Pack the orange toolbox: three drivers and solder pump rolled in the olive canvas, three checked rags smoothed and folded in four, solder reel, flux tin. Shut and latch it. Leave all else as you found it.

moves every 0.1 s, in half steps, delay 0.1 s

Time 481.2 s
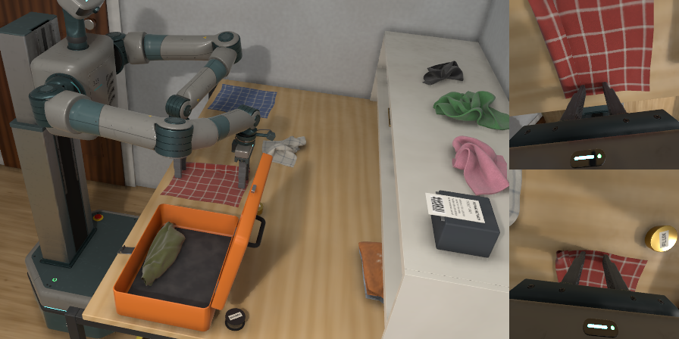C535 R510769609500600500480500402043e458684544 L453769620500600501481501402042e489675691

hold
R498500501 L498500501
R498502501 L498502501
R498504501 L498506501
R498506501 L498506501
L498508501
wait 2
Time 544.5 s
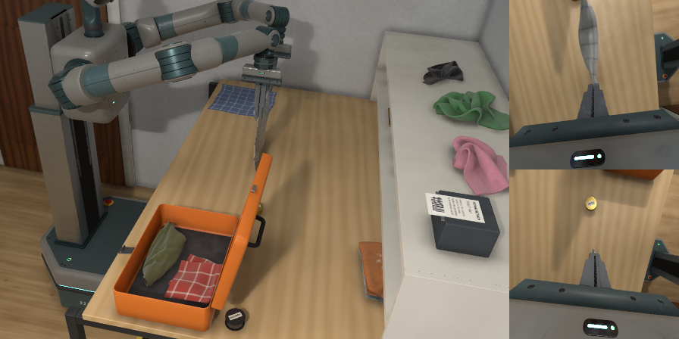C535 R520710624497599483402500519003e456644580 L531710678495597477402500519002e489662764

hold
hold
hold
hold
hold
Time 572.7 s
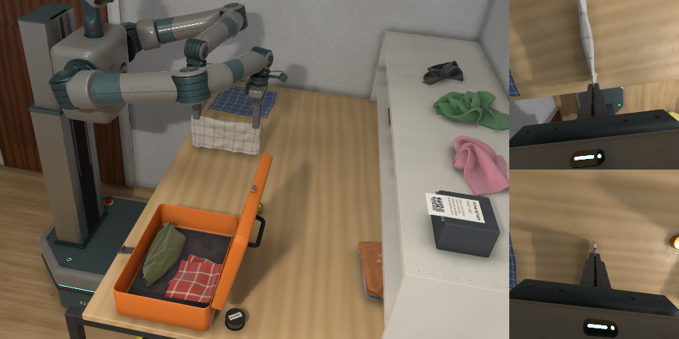C535 R520736653500600500481500402003e466665586 L464736664500600500481500402003e493664743

hold
hold
hold
R496500497 L498500496
R496502493502500499500 L497504495502500499500e500496491
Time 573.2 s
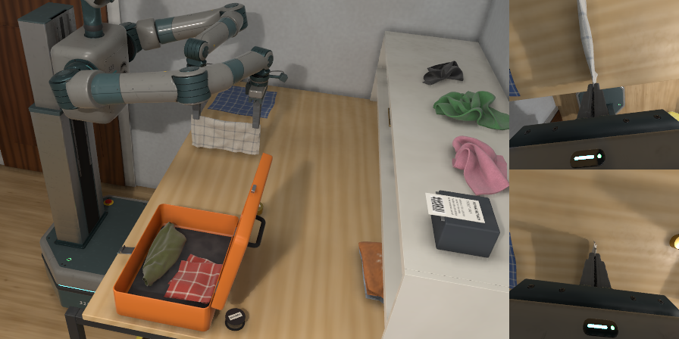C535 R520736653501600500481500402003e466665587 L464736663500600500481500402003e493664743

R495508487504500500500 L495510487504500500500
R494512480506500499500e495512473 L492514481506500499500
R493516474509500500500e490510465 L491518475508502498500
R494518472509500500500e488514461 L492520472508502498500
R493522470509500500500e488524457 L493522470508500498500
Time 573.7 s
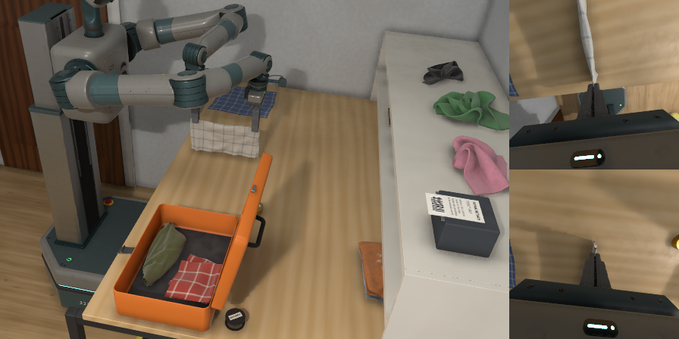C535 R519739648501600505481505402003e464666580 L463740659501600505480505402003e493663735

R492524468509500500500 L492524468508500498500
R491526466508500498500 L491526466508500498500
R490526465510500497500 L490528465508500498500
R490528465510500497500 L490528465508500498500
R490528465511500499500 L490528465508500498500
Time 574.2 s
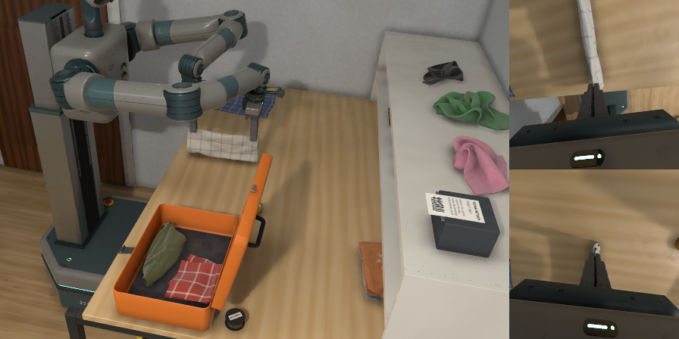C535 R517745640502599512481512403003e461672569 L462746651502599512481512403003e493666722

R493528465509500500500 L490530465510500497500
R490530465509500500500 L492530464510500497500
R491530466508500498500 L490528465508500498500
R490528465510500497500 L491528466508500498500
R491526466510500497500 L492526468508500498500
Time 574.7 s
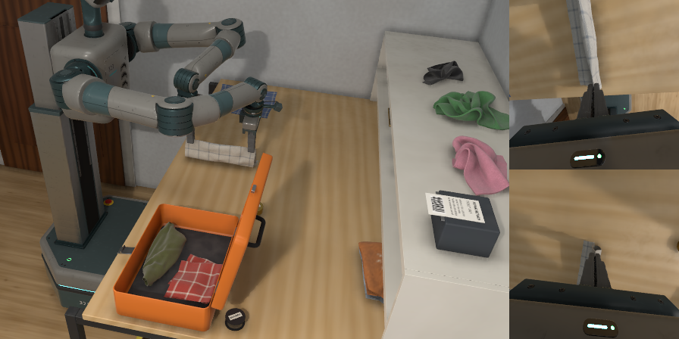C535 R516752633503598519481519404003e456678559 L460752643503598519481519404003e491669708

R492524468510500497500 L492526468510500497500
R494522472510500497500 L491522471510500497500
R492522472511500499500 L492522472510500497500
R493520474511500499500 L493520474510500497500
R493520474512500498500 L493520474510500497500
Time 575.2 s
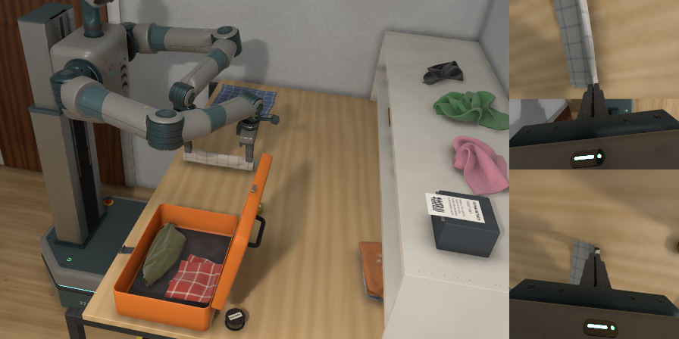C535 R515757626505596526481526405003e450684551 L459757637505596526481526405003e488673696

R493520474512500496500 L493520474510500497500
R493520474512500496500 L492520472510500497500
R493520474511500499500 L493520474510502497500
R493518474511500499500e478520476 L493518474510502497500
R492516477511500499500 L493518479510500497500
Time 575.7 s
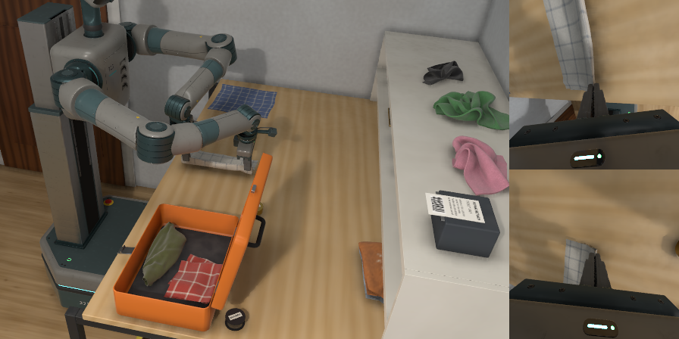C535 R513762620506594535482535408003e444689544 L457762630507594535481535408003e483676685

R493514479510500497500 L493516479508500498500
R494512480508500498500 L495512482508500498500
R496510484506500499500 L495510482506500499500
R496510484506500499500 L494510485505500497500
R495510487 L495510487505500497500
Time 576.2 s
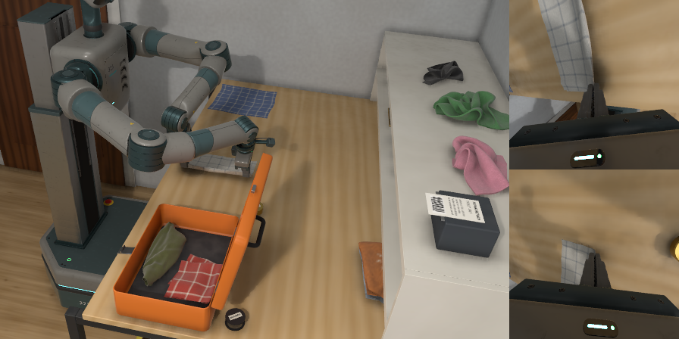C535 R512765615507591540483541410003e440693539 L456765626508591540482541410003e479680677

R494508485505500497500 L495510487505500497500
R495506487 L495508487
R497506490504500498500 L497506490502500499500
R498504496 L497502495502500499500
R497502499503500501500 L499500498
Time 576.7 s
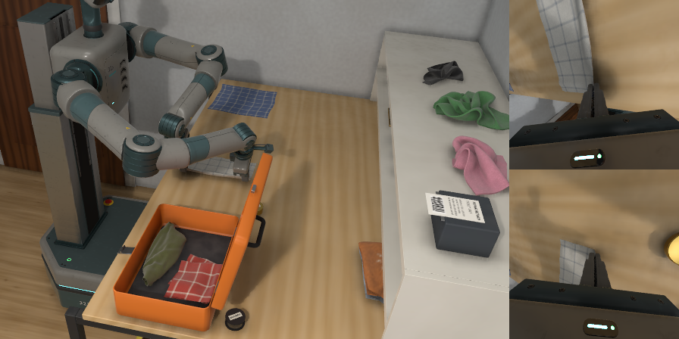C535 R512767613508590543483543411003e437695537 L456767624509590542483543412003e476681672

R498498501
hold
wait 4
R499498503 L500498504
hold
hold
